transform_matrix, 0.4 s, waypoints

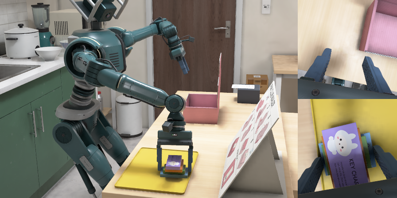R 497 -620 23, 3 -33 -94, -100 -8 -1, 87. L 426 176 180, 38 1 -93, 2 -100 0, 55. Base. Camera 700 -1853 609, -22 94 -27, 98 22 -2
right matrix: 0.070 -0.997 0.032 0.497 -0.939 -0.077 -0.335 -0.620 0.336 -0.007 -0.942 0.023; gripper: 0.087
left matrix: 0.926 0.017 0.378 0.426 0.015 -1.000 0.008 0.176 0.378 -0.001 -0.926 0.180; gripper: 0.055
base: 0.000 0.000 0.000

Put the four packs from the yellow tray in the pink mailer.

right matrix: 0.070 -0.997 0.033 0.497 -0.939 -0.077 -0.335 -0.620 0.337 -0.007 -0.942 0.050; gripper: 0.077
base: 0.000 -0.001 0.000
